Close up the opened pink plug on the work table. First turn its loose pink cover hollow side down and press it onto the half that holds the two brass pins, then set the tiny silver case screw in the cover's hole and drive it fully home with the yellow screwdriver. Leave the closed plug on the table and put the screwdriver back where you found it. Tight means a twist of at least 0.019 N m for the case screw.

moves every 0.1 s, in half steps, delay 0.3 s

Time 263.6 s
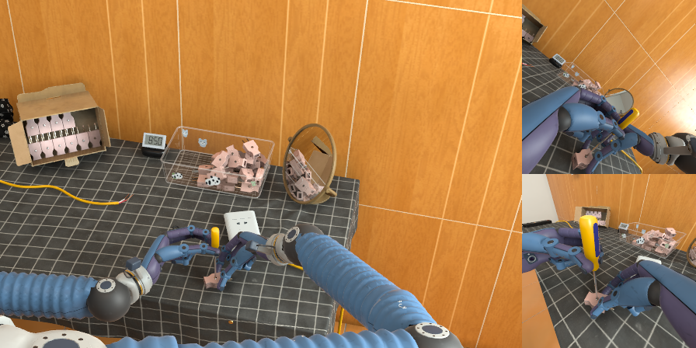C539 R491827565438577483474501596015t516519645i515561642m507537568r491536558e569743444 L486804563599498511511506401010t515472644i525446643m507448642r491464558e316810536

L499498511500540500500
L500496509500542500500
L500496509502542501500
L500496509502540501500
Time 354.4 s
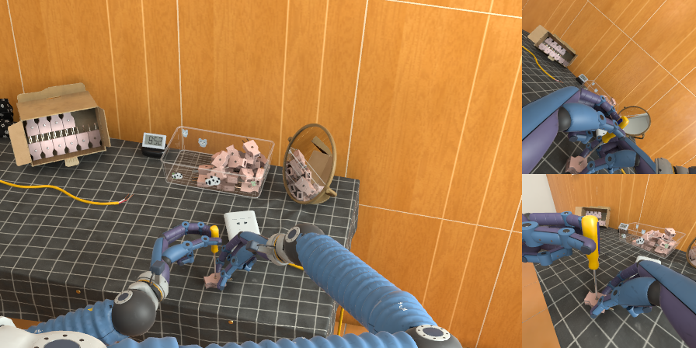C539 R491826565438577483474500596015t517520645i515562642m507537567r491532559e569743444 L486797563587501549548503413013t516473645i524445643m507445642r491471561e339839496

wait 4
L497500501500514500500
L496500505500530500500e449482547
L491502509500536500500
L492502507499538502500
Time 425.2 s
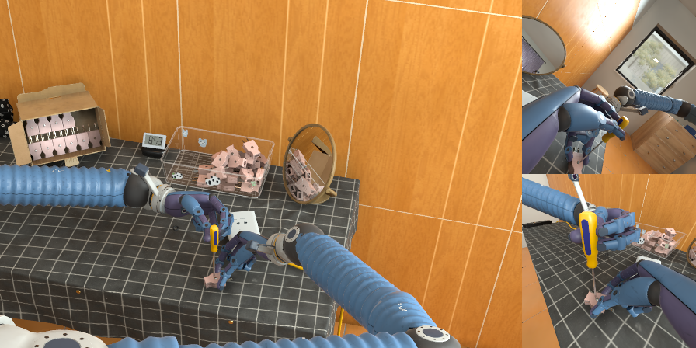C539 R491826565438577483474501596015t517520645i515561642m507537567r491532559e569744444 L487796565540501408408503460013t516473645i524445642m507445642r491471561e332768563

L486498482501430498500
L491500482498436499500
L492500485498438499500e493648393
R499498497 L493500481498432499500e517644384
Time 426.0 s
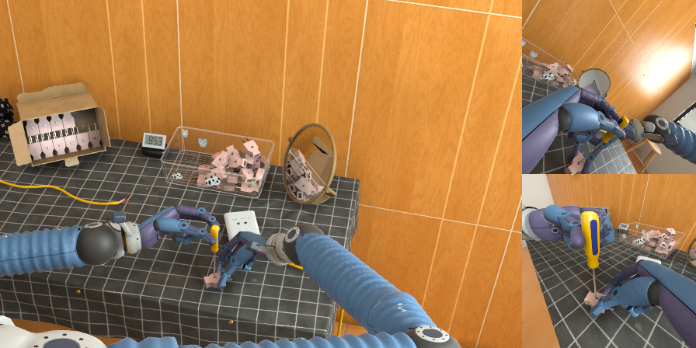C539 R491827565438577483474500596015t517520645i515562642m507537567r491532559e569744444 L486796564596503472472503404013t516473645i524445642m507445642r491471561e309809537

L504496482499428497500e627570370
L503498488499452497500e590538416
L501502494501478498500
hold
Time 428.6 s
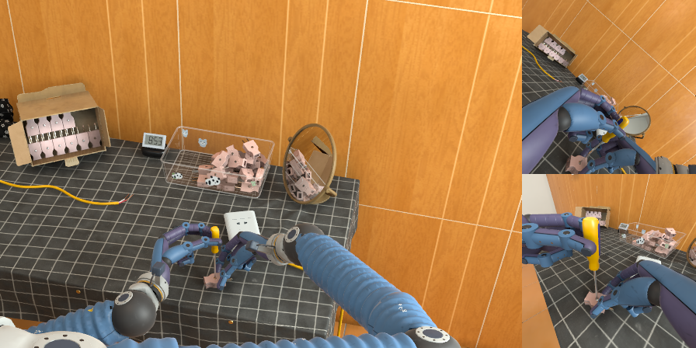C539 R491827565438577483474501596015t517520645i515561642m507537567r491532559e569744444 L486797563588501548548504413013t517473645i524445642m507445642r491471561e338839496

L495500506500540500500e437462568
L495500506499540502500e441456569
L496500509499540502500e449460558
L496500509500540500500e459462549
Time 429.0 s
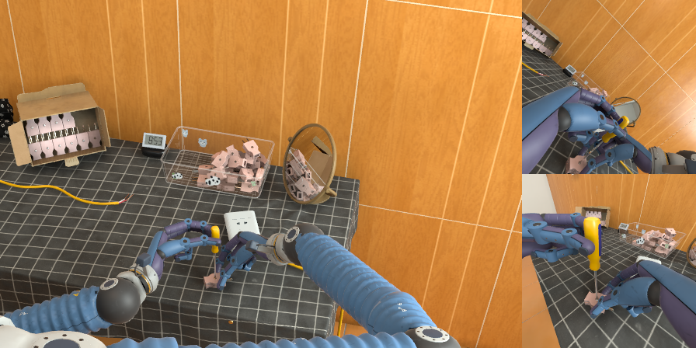C539 R491826565438577483474501596015t517520645i515561642m507537567r491532559e569744444 L486797563596501528528503404013t517473645i524445642m507445642r491471561e327834507

L497500507500538500500e463456556
L497500507499536502500e468450560
L498500508499536502500e474446561
L499500506500536500500e478436567
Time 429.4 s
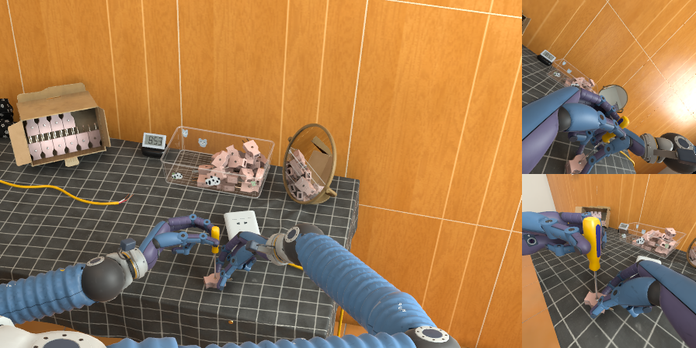C539 R491827565438577483474501596015t517520645i515561642m507537567r491532559e569744444 L486798563600501504504503400013t517473645i524445642m507445642r491471561e317827518

L499500506500536500500
L499500506499534502500
L498500508501534503500
L501500507502534501500
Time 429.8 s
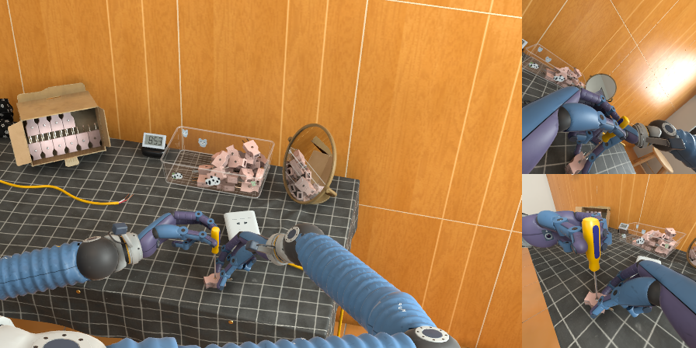C539 R491827565438577483474501596015t517520645i515561642m507537567r491532559e569744444 L486797564597501475475503403013t517473645i524445642m507445642r491471561e311816530

L501500507500534500500
L501500507499534502500
L501500507499536502500
L501500507501536503500
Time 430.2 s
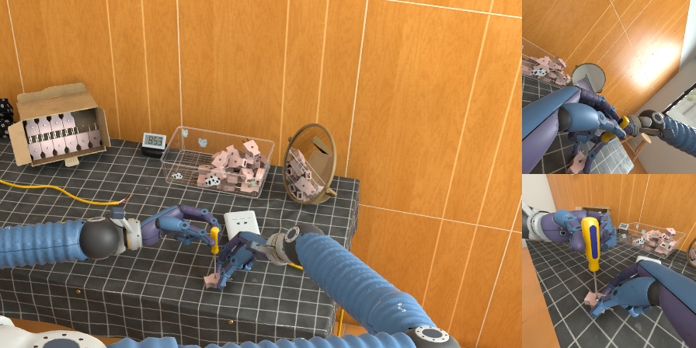C539 R491827565438577483474501596015t517520645i515561642m507537567r491532559e569744444 L486798564588501453453504412013t517473645i524445642m507445642r491471561e309800545

L502500505501534503500
L504500506501534503500
L505500504500536500500e560456524
L505500504500538500500
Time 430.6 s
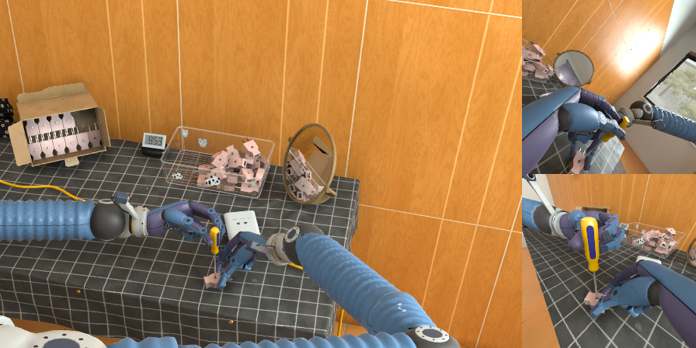C539 R491827565438577483474501596015t517520645i515561642m507537567r491532559e569744444 L486798565574501433433504426013t517473645i524445642m507445643r491471561e313784555

L505500503501540503500
L505498504501538503500
L504498502501524503500
hold
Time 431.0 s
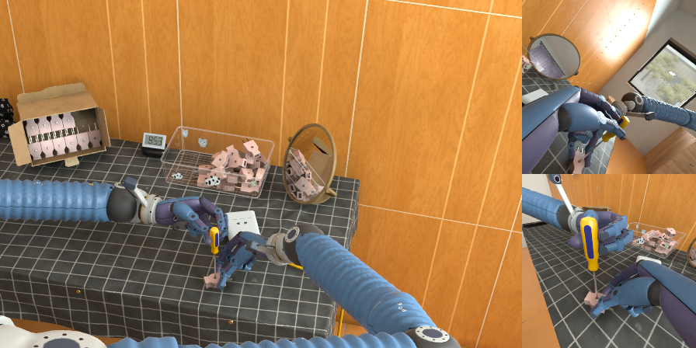C539 R491827565438577483474501596015t517520645i515561642m507537567r491532559e569744444 L486798565555501416416504445013t517473645i524445642m507445643r491471561e324774561

L496500498
hold
L496500498500500500500
hold
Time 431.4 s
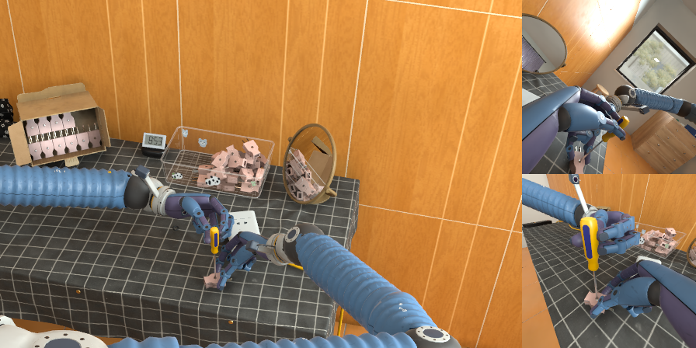C539 R491827565438577483473501596015t517520645i515561642m507537567r491532559e569744444 L487798565539502408408503461013t516473645i524445642m507445643r491471561e334768563

L498500499
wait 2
L498494499
L499490497
L499486497
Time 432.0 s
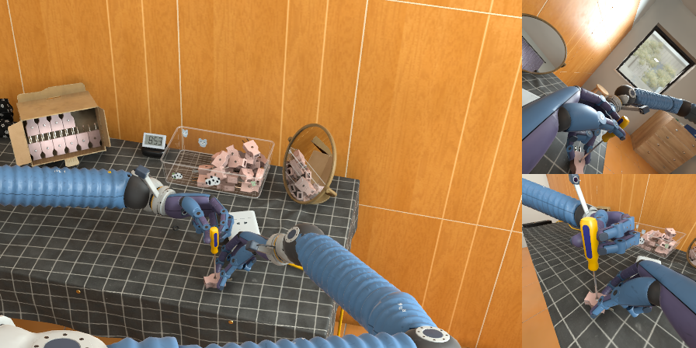C539 R491827565438577483474500596015t517520645i515561642m507537567r491532559e569744444 L487798565539502408408503461013t516473645i524445642m507445643r491471561e334768563

L496486498500496500500
L491490496500476500500
L486496491501454498500
L484496488501436498500
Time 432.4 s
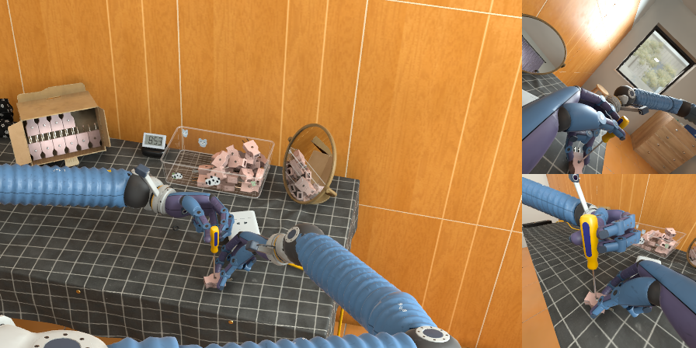C539 R491827565438577483474501596015t517520645i515561642m507537567r491532559e569744444 L487797565539502408408503461013t516473645i524445642m507445642r491471561e333767563

L485496484501426498500
L488496483498430499500
L491500482498438499500
Re498498508 L492498483498440499500e494648391
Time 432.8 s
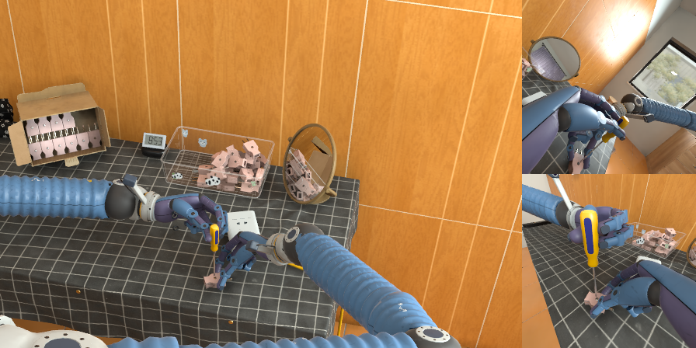C539 R491826565438577483474501596015t517520645i515561642m507537567r491532559e569744443 L486796565564502423423504436013t516473645i524445642m507445642r491471561e318775560

R499498497 L492500483498434499500e517646380
L494494484501430498500e545646366
R498498499 L499496479502424496500e578648344
L501498478500418496500e612638327
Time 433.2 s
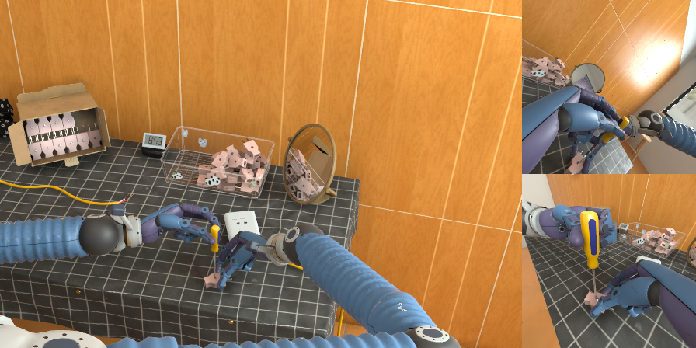C539 R491827565438577483474500596015t517520645i515561642m507537567r491532559e570744444 L486796564592502460460503408013t516473645i524445642m507445642r491471561e308802542

L503496479500420496500e631610329
L504496482499426497500e626570369
L504496486499444497500e597534420
L502498492499470497500e555512462
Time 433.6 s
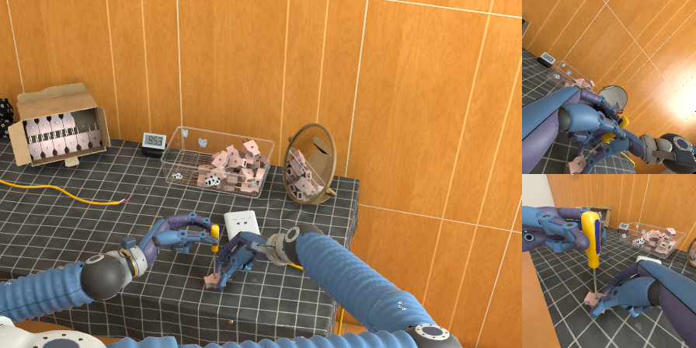C539 R491826565438577483474501596015t517520645i515561642m507537567r491532559e570743444 L486796563599502512511504401013t516473645i524445642m507445642r491471561e321830514

L499500497501490498500
L498500499
R497498501 L501500498
hold
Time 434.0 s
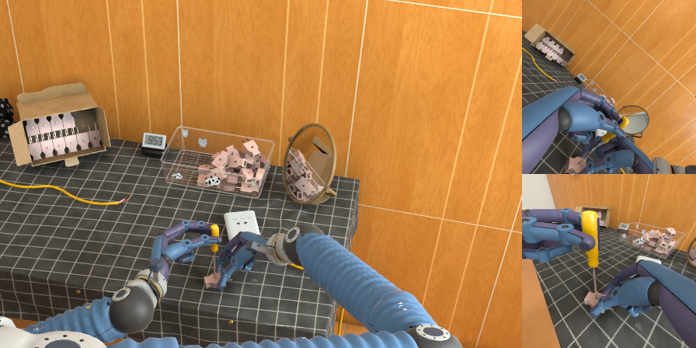C539 R491827565438576483473501596015t517520645i515561642m507537567r491532559e569743444 L486796563588501548548503412013t516473645i524445642m507445642r491471561e339840495

hold
hold
R498496499
hold
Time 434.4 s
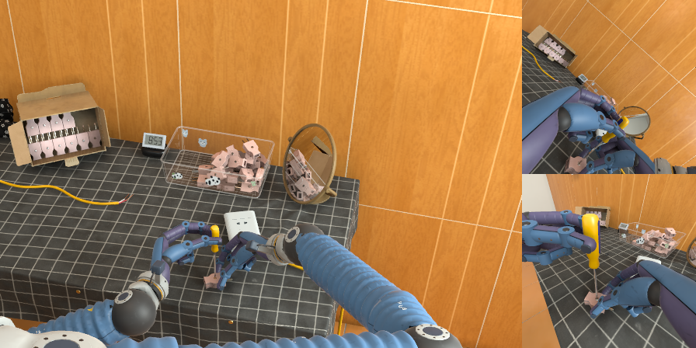C539 R491827565438577483474501596015t517520645i515561642m507537567r491532559e569743444 L486797563587501549548503413013t516473645i524445642m507445642r491471561e339840495

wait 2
L499498497
hold
L498498499
L498498499
L498500499
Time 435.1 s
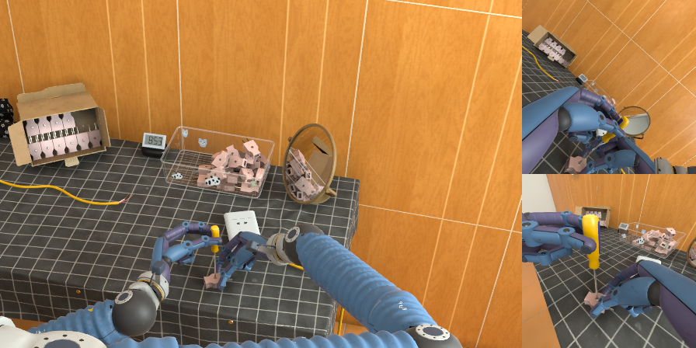C539 R491827565438577483474501596015t517520645i516561642m507537567r491532559e569743444 L486797563587501549549503413013t516473645i524445642m507445642r491471561e339840494

L498502499
hold
hold
hold
hold
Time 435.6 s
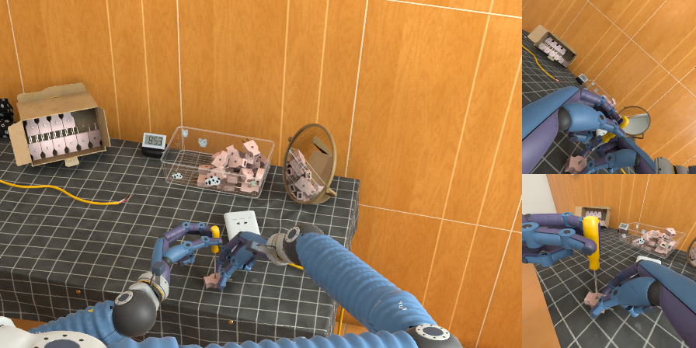C539 R491826565438577483474501596015t517520645i515561642m507537567r491532559e569743444 L486797563587501549549503413013t517473645i524445642m507445642r491471561e339840494

hold
L498496499
L498492499
L499492497
L499492497
hold
L498496499
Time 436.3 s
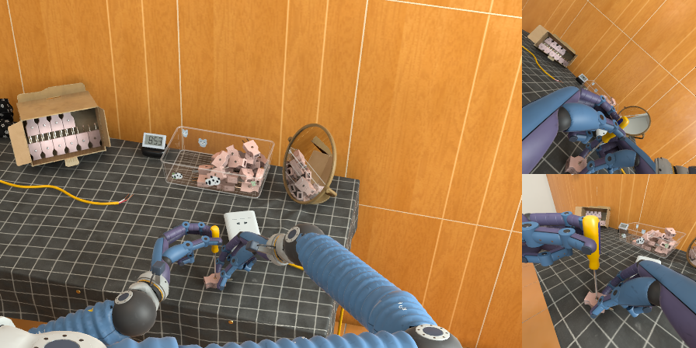C539 R491827565438577483474501596015t517520645i516561642m507537567r491532559e569743444 L486797563587501549549503413013t517473645i524445642m507445642r491471561e339840494

L498498499
hold
hold
hold
hold
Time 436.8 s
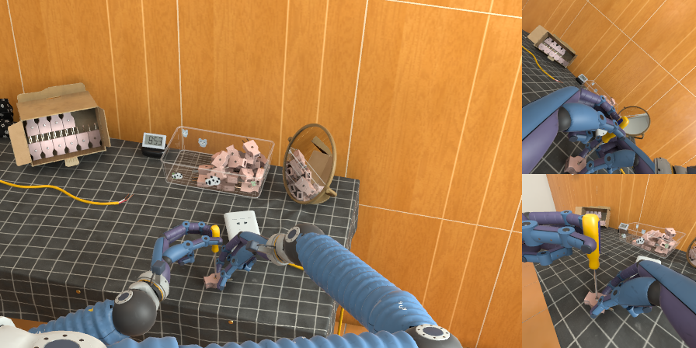C539 R491827565438577483474501596015t517520645i516561642m507537567r491532559e569743444 L486797563587501549549503413013t517473645i524445642m507445642r491471561e339840494

L497496501
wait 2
L498498499
hold
L496500498
L496500498
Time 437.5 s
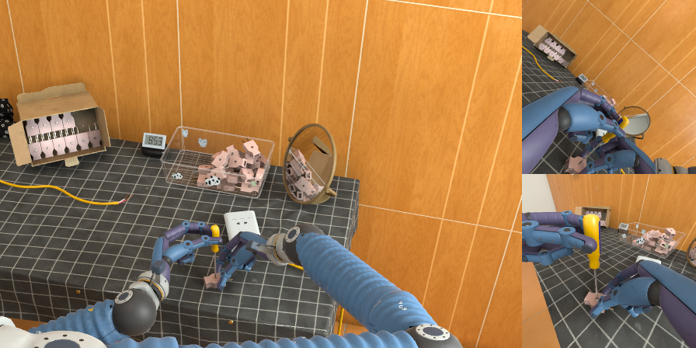C539 R491827565438577483474501596015t517520645i516561642m507537567r491532559e569743444 L486797563587501549549503413013t517473645i524445642m507445642r491471561e339840494

L498500499
hold
hold
hold
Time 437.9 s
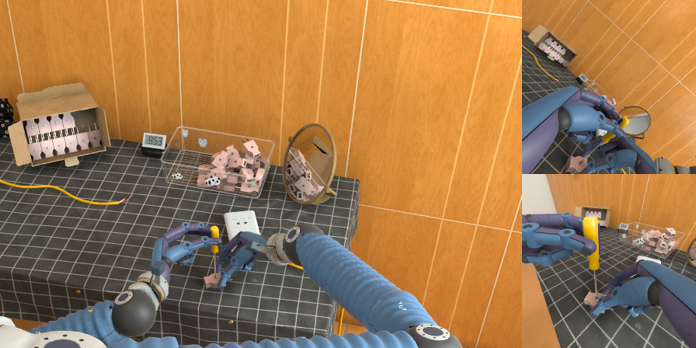C539 R491827565438577483474501596015t517520645i516561642m507537567r491532559e569743444 L486797563587501549549503413013t517473645i524445642m507445642r491471561e339840494

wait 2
L496500503500514500500e475492526
L495500506500530500500
L491500509500536500500
L494500508500538500500e435468567
R498498499 L495500506499540502500e437458574
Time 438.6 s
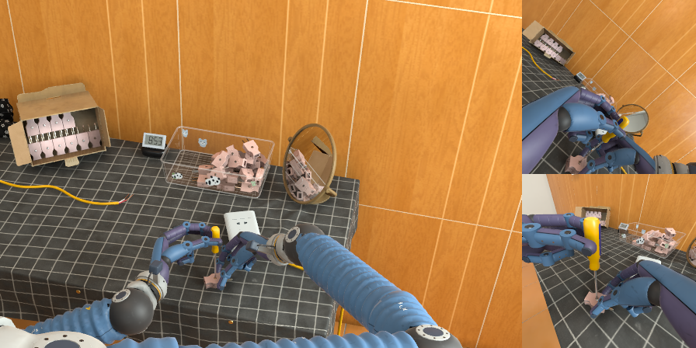C539 R491827565438577483474501596015t517520645i516561642m507537567r491532559e569743444 L486798563590501543543503410013t517473645i524445642m507445642r491471561e337840495

L494500508499540502500e439454573
L496500509500540500500e450458560
L497500507500540500500e459462554
L497500507499538502500
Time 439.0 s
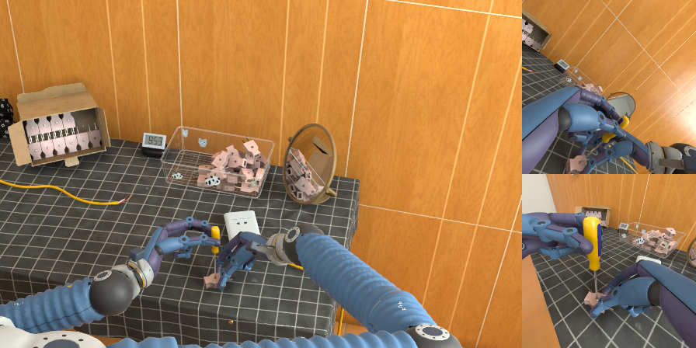C539 R491827565438577483474501596015t517520645i516561642m507537567r491532559e569743444 L486798563599501517517503402013t517473645i524445642m507445642r491471561e324833509

L497500507499536502500
L498500510500536500500
L498500508500536500500
L498500508499534502500
